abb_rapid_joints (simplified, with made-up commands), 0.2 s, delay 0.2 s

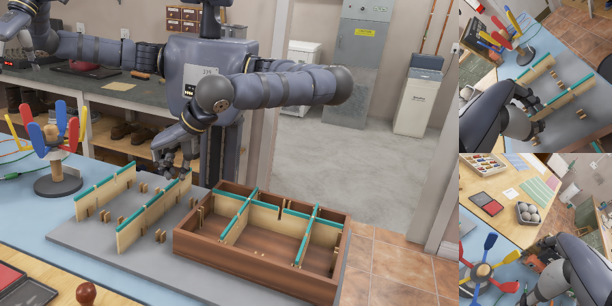R joints 101 55 -64 100 -103 97 -139, 550 -283 304, 0 0 -100, 100 0 0, 96, tips 15 -12 123, 21 106 124, 4 106 125, -13 107 122, -28 104 102. L joints 103 41 -99 84 126 -70 -55, 548 143 134, 0 6 -100, 5 100 6, 14, tips 15 -33 125, 24 -61 125, 7 -61 126, -10 -40 66, -21 -39 59. Torso joints 654. Camera 1167 474 513, -86 -29 -42, -35 93 7
T_ROB_R: MoveAbsJ [101.3,54.9,-63.7,99.8,-103.5,97.0,-139.3], v10, fine, tool0;
T_ROB_R: g_MoveTo 96.0;
T_ROB_R: Set_thumb [14.9,-12.0,123.1];
T_ROB_R: Set_index [21.1,105.6,124.2];
T_ROB_R: Set_middle [4.0,106.3,125.3];
T_ROB_R: Set_ring [-12.5,106.7,121.6];
T_ROB_R: Set_little [-28.1,104.4,102.2];
T_ROB_L: MoveAbsJ [102.9,41.3,-99.1,84.3,126.5,-70.0,-55.1], v10, fine, tool0;
T_ROB_L: g_MoveTo 13.5;
T_ROB_L: Set_thumb [14.7,-32.7,124.6];
T_ROB_L: Set_index [24.1,-61.4,125.4];
T_ROB_L: Set_middle [6.6,-61.0,125.7];
T_ROB_L: Set_ring [-9.7,-40.0,66.0];
T_ROB_L: Set_little [-21.0,-38.9,59.4];
Set_torso [654.5];

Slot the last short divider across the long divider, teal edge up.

T_ROB_R: MoveAbsJ [101.4,54.9,-63.7,99.8,-103.4,97.1,-139.3], v10, fine, tool0;
T_ROB_L: MoveAbsJ [101.0,24.7,-98.3,72.8,127.6,-65.1,-51.2], v400, fine, tool0;
T_ROB_L: Set_thumb [14.8,-33.1,124.6];
T_ROB_L: Set_index [24.1,-61.2,125.3];
T_ROB_L: Set_middle [6.7,-61.6,125.9];
T_ROB_L: Set_ring [-9.8,-39.9,65.9];
T_ROB_L: Set_little [-20.7,-38.8,59.5];
Set_torso [653.6];
